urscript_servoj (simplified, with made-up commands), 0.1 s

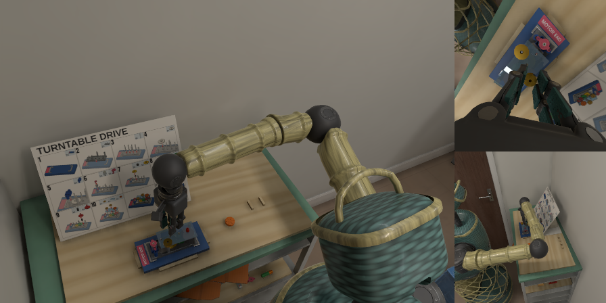R joints 102 10 92 109 -78 -90 -18, 530 207 113, 0 0 -100, 89 46 0, 22. Torso joints 482. Camera -80 359 1059, 63 -32 -71, -37 -92 8
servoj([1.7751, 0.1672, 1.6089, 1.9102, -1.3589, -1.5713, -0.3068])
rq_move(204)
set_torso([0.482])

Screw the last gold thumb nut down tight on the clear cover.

servoj([1.7742, 0.1676, 1.6067, 1.9129, -1.3604, -1.5688, -0.3050])
rq_move(223)
